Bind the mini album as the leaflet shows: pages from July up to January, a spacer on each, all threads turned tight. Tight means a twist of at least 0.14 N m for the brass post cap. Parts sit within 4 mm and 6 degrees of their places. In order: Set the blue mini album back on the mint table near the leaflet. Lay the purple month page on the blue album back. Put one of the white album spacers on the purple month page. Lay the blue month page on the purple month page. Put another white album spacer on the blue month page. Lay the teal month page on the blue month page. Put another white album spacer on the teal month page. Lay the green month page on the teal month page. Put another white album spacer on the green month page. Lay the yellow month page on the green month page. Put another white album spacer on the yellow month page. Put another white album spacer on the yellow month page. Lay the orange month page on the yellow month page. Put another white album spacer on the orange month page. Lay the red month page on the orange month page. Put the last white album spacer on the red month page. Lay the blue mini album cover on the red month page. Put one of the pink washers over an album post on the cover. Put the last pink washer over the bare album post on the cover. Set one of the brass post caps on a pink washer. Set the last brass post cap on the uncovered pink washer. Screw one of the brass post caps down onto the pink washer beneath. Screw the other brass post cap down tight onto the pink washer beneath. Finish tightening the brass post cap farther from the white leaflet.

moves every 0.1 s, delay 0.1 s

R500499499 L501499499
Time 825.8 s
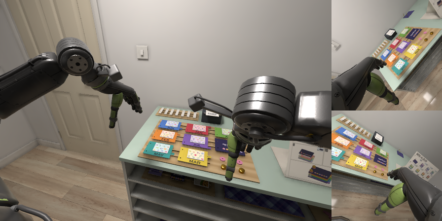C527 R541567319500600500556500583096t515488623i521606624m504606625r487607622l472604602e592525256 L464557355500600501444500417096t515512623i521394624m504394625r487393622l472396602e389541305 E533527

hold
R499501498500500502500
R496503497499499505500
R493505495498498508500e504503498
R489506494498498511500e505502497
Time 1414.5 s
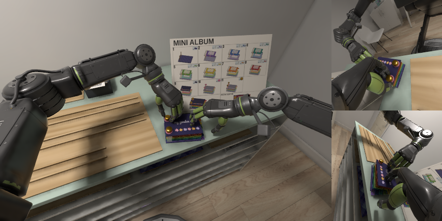C545 R531602334475596510408473528067t515506624i523588625m506588625r490540566l479539559e618561272 L498599343501600501420500560020t515472624i521435625m504438625r487441622l472438609e419554318 E506546

Rm500488502 L500500501500520499500t505462481i499523491m501510496r500501500l500501500e519498505
L501500501500526499500t504464482
L501500500500529500500t503465483i498524490r500502500l500502500
L502500499500530500500t501468485
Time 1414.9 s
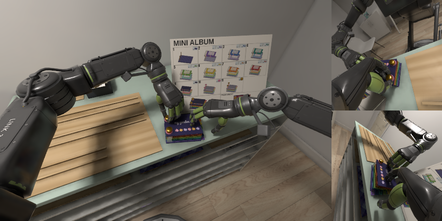C545 R532602334475596510408473528067t515506624i523588625m507588625r490540566l479539559e618561272 L498600344501600501440500580011t518466623i524437625m504441624r487443622l472440609e427554320 E506546

L501500498501530500500t500471487i496522491l500501500e529497503
L501501498501528500500t499474489i497519493m500505498
L501501499500518500500t497476490i497518494m500504498
Rm499488502 L500501499500507500500t497478492m500503499
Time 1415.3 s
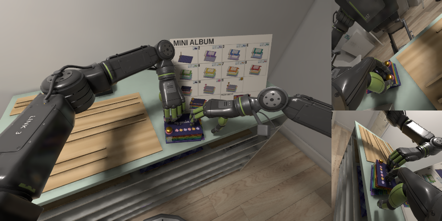C545 R531602334475596510408473528067t515506624i523588625m507588625r490540566l479539559e618561272 L498599343502600501478499598012t519466623i523437625m504442624r488444622l472442609e439553321 E506546

L500501499t496480492i498517494m501502499
Lt495481493
Lt495482494i500515495m501501500
Lt494483494
Rm499488501 L501501500500501500500t495482493
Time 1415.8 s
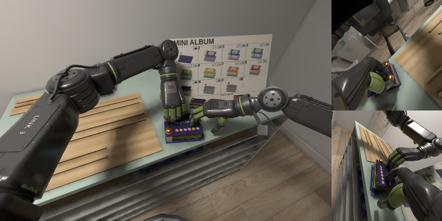C545 R531602334475596510408473528067t515506624i523588625m507588625r490540566l479539559e618561272 L498599343501600501484499599013t518467624i521437626m504442624r488444622l472442609e441553321 E506546

hold
hold
Lt496486495i499512496
L500501500499498500500t499495499i500504499m500501500
L500501500499495500500t500501500i500499500m500499500r500499500l500499500
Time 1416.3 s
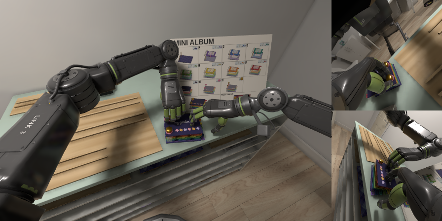C545 R531602334475596510408473528067t515506624i523588625m506588625r490540566l479539559e618561272 L498599343501600501485500599013t517468624i522437626m504442624r488444622l472442609e441553321 E506546

L500501500500490500500t500503500i500497500m500496500r500496500l500496500
L500501500500476501500t500504500i500495500m500494500r500494500l500494500e475498498
Rm499488502 L500500500500461501500t499506500i499494500m500491501r500488500l501491500
L499499501500454500500t498506500i499496500l500491500
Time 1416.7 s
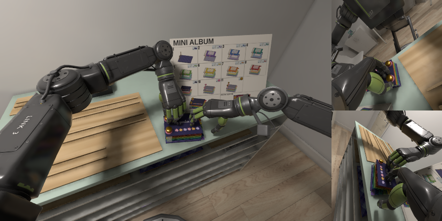C545 R531602334475596510408473528068t515506624i523588625m506588625r490540566l479539559e618561272 L498599343500600501458499591022t517472624i522433626m504437624r488439622l472437609e436553321 E506546

L499499501499456500500t498503500i499499499l500493500
L499499500499472499500t498500500
L500499500500490499500i500501500
hold
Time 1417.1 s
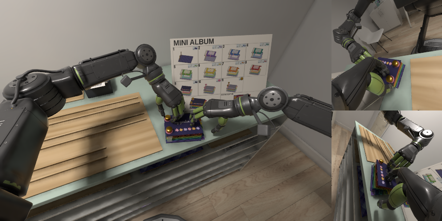C545 R532602334475596510408473528067t515506624i523588625m506588625r490540566l479539559e619561272 L498599343501600501419500559029t515476624i521431625m504432625r488431622l472429609e420554318 E506546

hold
L498500503t500495500i500505500m500506500r500506500l500506500
Lt500496500i500504500m500501500
Rm499488503 L499501502t501484496i500509497m500504498r500506500l500506500
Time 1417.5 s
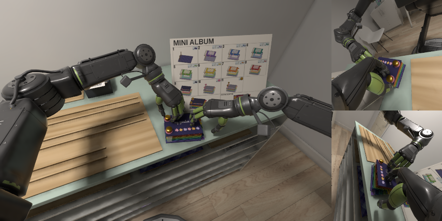C545 R531602334475596510408473528067t515506624i523588625m506588625r490540566l479539559e618561272 L498599343501600502419500559024t515473624i521434626m504434625r488433622l472432609e419554318 E506546

Lt500497500i500505500m500505500r500505500l500505500
L500500501500501500500t500503500i500499500m500504500r500505500l500505500
Rm500488502 L500500501500503500500t500504501i500498501m500503501
L500500501500507500500m500504500r500503500e508497503
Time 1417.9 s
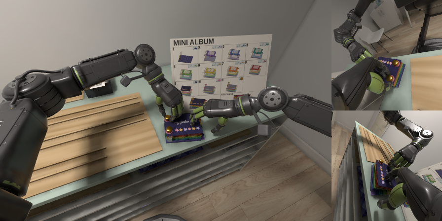C545 R531602334475596510408473528067t515506624i523588625m506588626r490540566l479539559e618561272 L498599343501600502420500560019t515471624i521436626m504438625r488440622l472438609e419554318 E506546

L500500501500512500500t501484496i500510498m500503499
L500500501500520500500t503469489i499519494m500507497
L500501500500526500500t505461481i499524491m500509495r500501500l501502500
L501501500500529500500i499524490e528497504
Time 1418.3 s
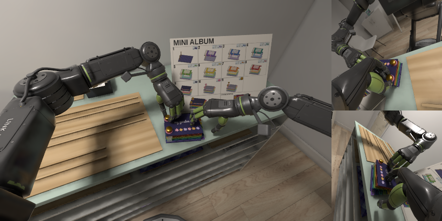C545 R531602334475596510408473528067t515506624i523588625m507588626r490540566l479539559e618561272 L498599344501600501436500577013t516467623i521436626m504442624r488442622l472440609e424553319 E506546

Rm499489501 L501500499500529500500t504464482i498526490m501508497r500502500l500503500
L501500498500530500500t502466483
L501501498500528500500t501468485i496525490m501506498
L500501498500518500500t498471486i501523491m501503498
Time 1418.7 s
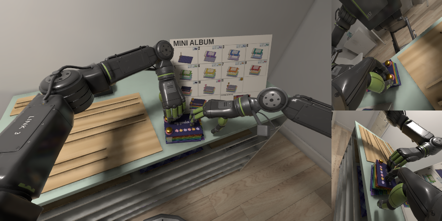C545 R531603334475596510408473528067t515506624i523588625m507588625r490540566l479539559e618561272 L498600343502600501474500597010t520465623i517435626m504446623r488444622l472443609e437553321 E506546

Lt495474488i501521492m500501499
Lt494476490i496518493m500500499
Lt494478491i499518494m500501500
Lt494479492i499519494
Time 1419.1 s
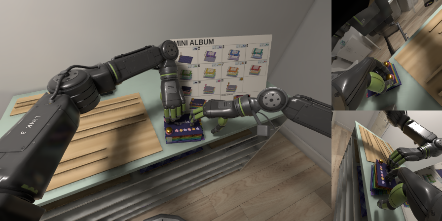C545 R531603334475596510408473528067t515506624i523588625m507588625r490540566l479539559e618561272 L498599343502600500484500599011t520466623i521436626m504444623r488444622l472443609e441553321 E506546

Lt493480492i499519493
L500501499500501500500m501501499
Lt493480492i499518493
hold
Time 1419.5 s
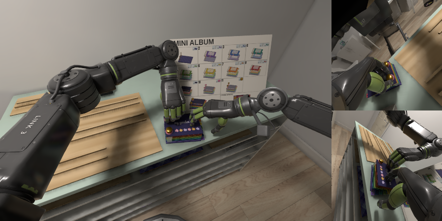C545 R531603334475596510408473528067t515506624i523588625m506588625r490540566l479539559e618561272 L498599343502600500485500599011t519466624i522436626m504444624r488444622l472443609e441553321 E506546

Rm499488503 L500501499
Lt493478491
Lt494476490i499519493
L500500500
hold
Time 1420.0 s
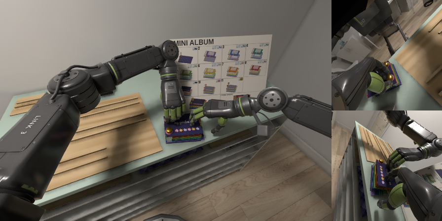C545 R531603334475596510408473528067t515506624i523588625m506588625r490540566l479539559e618561272 L498599343502600500485500599011t514466623i522437626m504444624r488444622l472443609e441553321 E506546

Rm498488502 Lt505478492i498521493m500503500r500502500l500502500
Lt512482494i498518494m500504499
Rm499487501 Lt511488496m500506498r500502500
Lt510490496i498516494m500509496r500503500l501502500
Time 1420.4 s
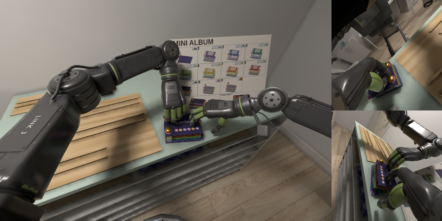C545 R531603334475596510408473528068t515506624i523588625m505589626r490540566l479539559e618561273 L499599343502600500486500599000t507450617i522442625m504442625r488446622l472444609e441553322 E506546

Lm500509497
Lt509492497i498514495m500508497r500501500l500501500
Rm500487501 L497502504500498501500t508504502i499505497m501500499r500493500l499494501
L497503504500496501500t506519505i500495499m500491500r500485500l499490500
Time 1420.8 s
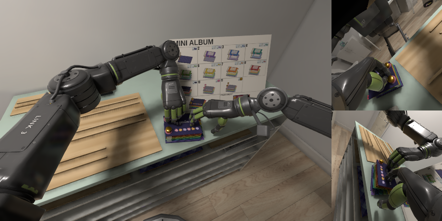C545 R531603334475596510408473528068t515506624i523588625m505589626r490540566l479539559e618561273 L499599343502600500486500599000t508450618i522442626m503443625r488448622l473446609e441553322 E506546

Rm500486501 L497503504500493501500t505525506i500490500m500490500r500488500l500488500
Rm500486501 L496502504500484501500t506529507i500489501m500491501r500491500
L495503504500468501500t508529507i499493501m500495500r500494500l501492500
L496503502500457501500t510521504i499498500e454504494
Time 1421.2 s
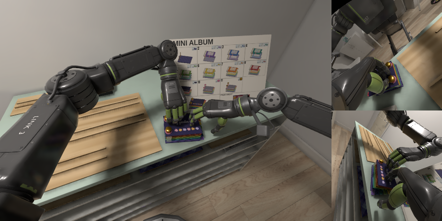C545 R531603334475596510408473528068t515506624i523588625m506589625r490540566l479539559e618561273 L499599343501600501474500596017t509466622i522433625m504433626r488435622l472434609e438554322 E506546

Rm500486501 L499500501500453500500t503503501e451500491
L500499500499461500500t500495500
Rm500488501 L500499500499479500500t498492499
Lt498494499
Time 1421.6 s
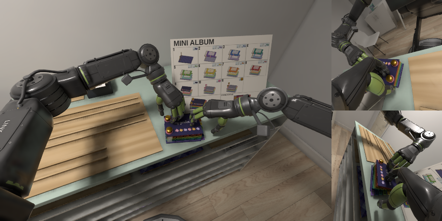C545 R532603334475596510408473528067t515506624i523588625m506587625r490540566l479539559e618561272 L498600343500600502423499563034t517481625i521431625m504431625r488431622l473429609e421554319 E506546

Rm500488502 L501500501500499499500
hold
hold
L498500502t500490500i500511500m500511500r500511500l500511500
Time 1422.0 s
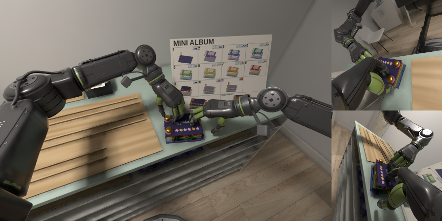C545 R531603334475596510408473528067t515506624i523588625m507588625r490540566l479539559e618561272 L498599343501600501419500559029t515475624i521431625m504431625r488430622l473429609e419555318 E506546

Rm499487502 L497500503t501495499i500502499m500501499r500506500l500505500
Lt502482495i500509497m500505498r500506500l500505500
Lt500501500i500501500m500505500r500505499l500504500
L500500501500501500500t500503501i500498501m500503501
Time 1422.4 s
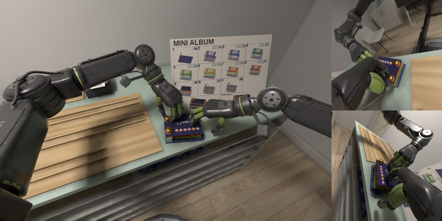C545 R531603334475596510408473528067t515506624i523588625m506588625r490540566l479539559e618561272 L498600344501600501419500559018t515469624i521435625m504435624r488437622l472436609e419555318 E506546

L500500500500503500500m500503501
L500500501500507500500t501495499i499504499
L500500501500511500500t502478493i499514496m501506498
L501500500500515500500t504464484i499521493m501509496r500501500l500501500
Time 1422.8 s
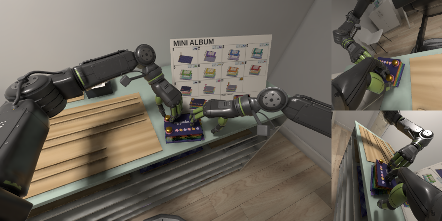C545 R531603334475596510408473528067t515506624i523588625m506588625r490540566l479539559e618561272 L498600344501600501422500563018t515470624i521434626m504440625r488442621l472440610e420555318 E506546

L501500500500517500500t504467485i499520493
L501500500500518500500t504467484i499521492m500508496
L501500499500518500500t504465482i499524490m500508496e519495504
L500500499500518500500t502466482
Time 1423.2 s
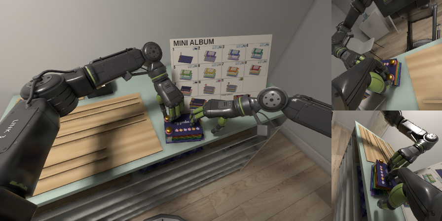C545 R531603334475596510408473528067t515506624i523588625m506588625r490540566l479539559e618561272 L498600344501600501440500580012t517465623i520435626m504442624r488443621l472441610e427555320 E506546

L500500498500518500500t501467483i500523491m501506497
L501500498500518500500t499469485m501505498
L500500498500518500500
L500501498500518500500t496471486i502522492m500502499
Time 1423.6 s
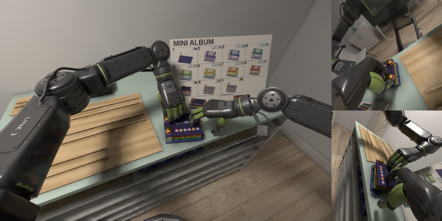C545 R531603334475596510408473528067t515506624i523588625m507588625r490540566l479539559e618561272 L498600344502600501463500593010t521465623i519435626m504445623r488443621l472441610e435554321 E506546

Rm499487502 L500501498500517501500t495471487m500501500
L500501498500511501500t494472487i501521492m500499500
Lt495473487i498520492
L499501499500501500500t495474488i498519493
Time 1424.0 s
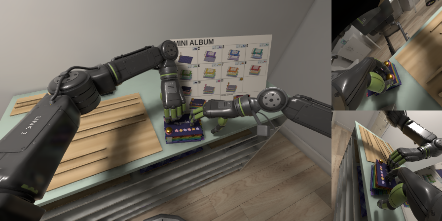C545 R531603334475596510408473528067t515506624i523588625m507588625r490540566l479539559e618561272 L498599343501600500484500599010t519465623i522435626m504446623r488443621l472441610e441554321 E506546

Lm500500501
Lt496473487i500521492
hold
hold
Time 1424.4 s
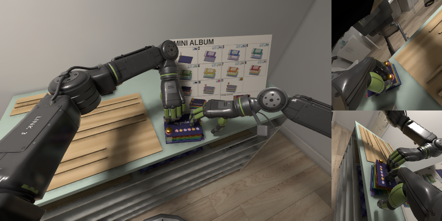C545 R531603334475596510408473528067t515506624i523588625m507588625r490540566l479539559e618561272 L498599343502600500484500599010t516465623i522435626m504445623r488443621l472441610e441554321 E506546

L500500501500500500500
hold
Lt507476490i497523491m501504499r500503500l500503500
Rm499486502 L497501502t510486495i497519494m501508497
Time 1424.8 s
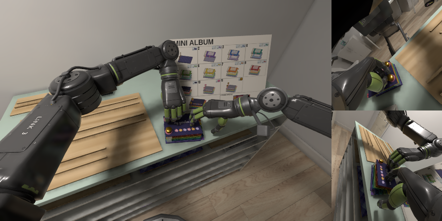C545 R531603334475596510408473528068t515506624i523588625m506589626r490540566l479539559e618561273 L499599343502600500485500599000t508449616i523439625m504442625r488443621l472441610e442554322 E506546

hold
Rm500484501 Lt507490496i498511496m500512495r500502500l500502500
Lt507490495i499512495m500513495r500502500l500502500
Rm500484500 Lt507491496i499511495m500512495
Rm501483500 L498501502t506503502i500503499m500505497r500495501l500495500
L498501502500497501500t504520507i500491501m500494499r500491500l500489500
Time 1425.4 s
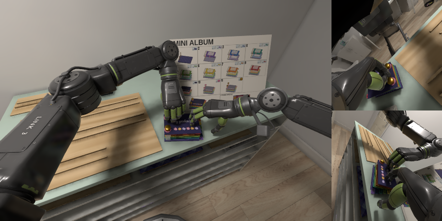C545 R531603334475596511408473528068t515506624i523588625m505590626r490540566l479539559e618561272 L498599343502600500485500599000t511446617i522446624m504441627r488447621l472445610e441554322 E506546

Rm501483500 L498501502500494501500t503529508i500486502m500491500r500486500l500485500
L498501503500485500500t504532508i500486502m500491500r500488500l500490500
R501519497 L496502504501467501500t505536507l501493499
Rm501482499 L495504505500452502500t505537506m500498499e451503494
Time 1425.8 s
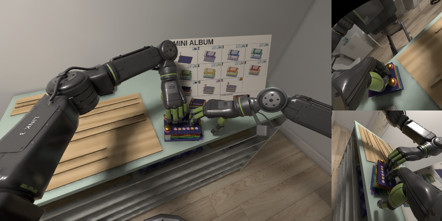C545 R531603335475596511408473528069t515506624i523588625m505590626r490540566l479539559e618561273 L499599342502600500475501597004t513452618i521434625m504433626r487434621l472432610e438554322 E506546

Rm501481499 L494505506499446502500t506539506
L493505506499453501500t506541506l500499500
R501520497m501480500 L493506505499473500500t505542505
R502520497m501480500 L495509503t503536503
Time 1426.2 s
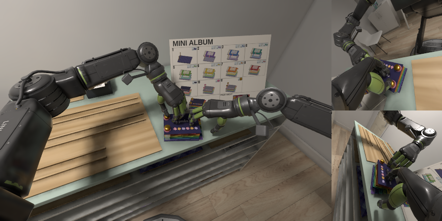C545 R531603335475596511408473528068t515506624i523588625m506590625r490540566l479539559e618561273 L499597343501600502418500558021t518467621i521431626m504431625r487431622l473429609e419555319 E506546

Ri501500501m501481500 Lt498499501
Lt496480500
Rm500482501 Lt495477500
Ri500499500 Lt498485499
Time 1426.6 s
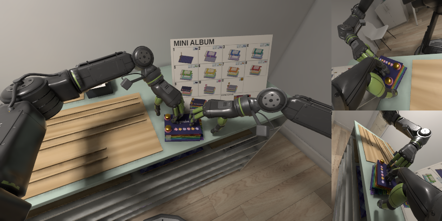C545 R531603334475596511408473528068t515506624i524588626m507588624r490540566l479539559e618561272 L498600343501600501414500552044t517490625i521431626m504431625r487431622l473429609e417556317 E506546

Ri500498500 L500499500
Lt500497500
hold
hold
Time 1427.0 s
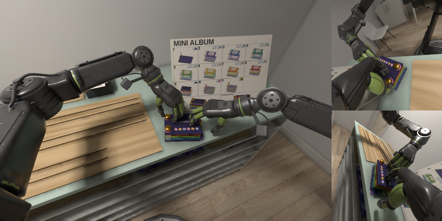C545 R531603334475596511408473528067t515506624i524588626m507588625r490540566l479539559e618561272 L498600343501600501414500552029t515476625i521431626m504431625r487431622l473429609e417556317 E506546

hold
L500500503
R503520496m499482501 L499500505
L499500506
Ri499498500 L499500506
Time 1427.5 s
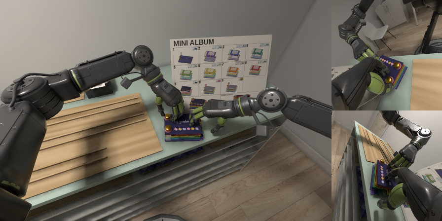C545 R531603334475596511408473528067t515506624i524588626m507588625r490540566l479539559e618561272 L498599344501600501414500552029t515475625i521431626m504431625r487431622l473429609e417556317 E506546

L500500504
hold
Rm500482502
hold
Ri500499500
Ri501501500m500483501
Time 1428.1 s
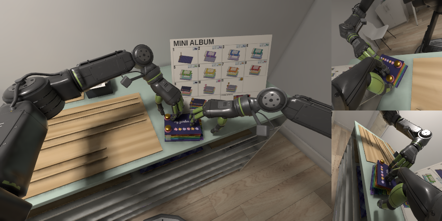C545 R531603334475596511408472528066t515506624i523586626m507587626r490540566l479539559e618561272 L498599345501600501414500552029t515475625i521431626m504431625r487431622l473429609e418556318 E506546

L499500502
R503520496
Rm499483500
hold
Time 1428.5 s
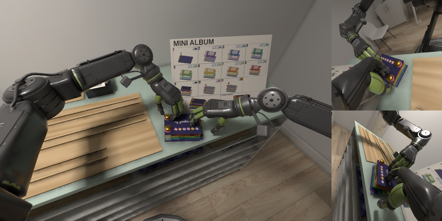C545 R531603334474596511408472528067t515506624i524587626m506588626r490540566l479539559e618561272 L498599346501600501414500552029t515475625i521431626m504431625r487431622l473429609e418556318 E506546

hold
Lt500494500i500506500m500505500r500505500l500505500
R503519497
Rm500484500 L501500500t500494500i500506500m500505500r500505500l500505500
Lt500495500i500501500m500505500r500506500l500505500
Rm500484499 Lt500495500i500500499m500505500r500505500l500505500
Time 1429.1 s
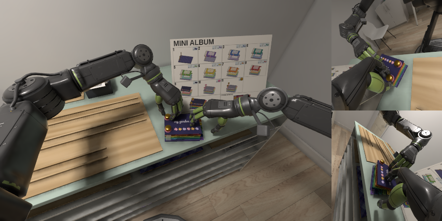C545 R531603334475596511408473528067t515506624i524587626m506587626r490540566l479539559e618561272 L498599345501600501414500552019t515470625i521435626m504436625r487436622l472433609e418556318 E506546

Lt500500499m500505500r500506500l500505500
Lm500505500r500506500l500505500
Lt500497499i499501500m501500500r500503500
Lt501481495i499509498m501504498
